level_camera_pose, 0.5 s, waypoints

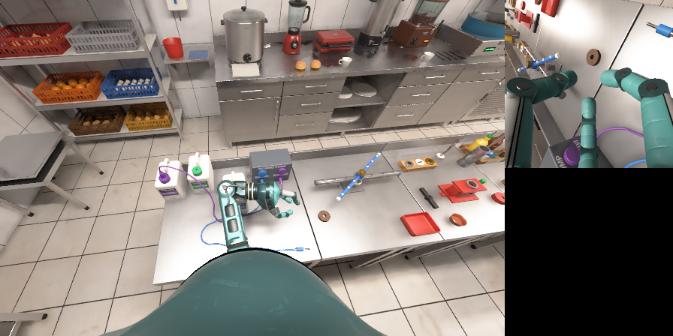R 143 643 317, 81 59 -4, -58 81 2, 32, tips 0 -24 153, 21 12 153, -21 12 153. Base. Camera 828, 0 80 60, 100 0 0
R536661329581559496442581502032t500500500i500500500m500500500 B500500500

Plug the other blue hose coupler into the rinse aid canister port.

R536660328581559496441581503032 B401500500
